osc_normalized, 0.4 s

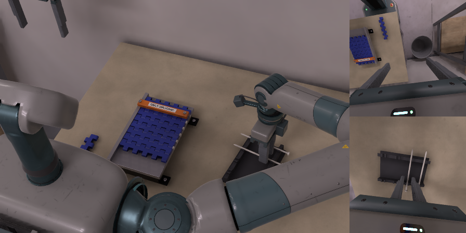R 511 -322 50, 0 0 -100, 99 -16 0, 24. L 548 358 311, 0 0 -100, 0 100 0, 128. Base. Camera -318 -479 1215, 57 30 -76, 38 -92 -8

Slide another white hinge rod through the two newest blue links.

[-0.002, -0.001, -0.055, 0.000, 0.000, 0.000, 0.62, 0.000, 0.000, 0.000, 0.000, 0.000, 0.000, -1.00, 0.000, 0.000, 0.000]
